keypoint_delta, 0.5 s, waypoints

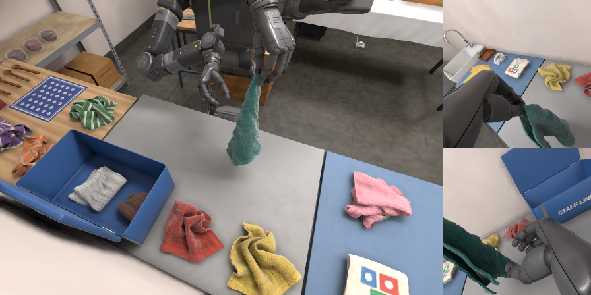R -4 495 512, 56 41 -72, -79 0 -61, 31, tips 15 24 124, 21 70 125, 4 70 125, -13 70 122, -28 72 109. L 94 326 410, -10 98 -16, -54 8 84, 0, tips 14 -40 126, 20 -53 126, 4 -51 127, -13 -47 122, -28 -49 109. Base. Camera 1514, 0 84 54, 100 0 0

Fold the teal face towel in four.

R546518504492501488480501490t500500500i500500500m500500500r500501500l500501500 L501500500497500505502499497t504471489i499518493m501508496r500499500l500500500 B500500500
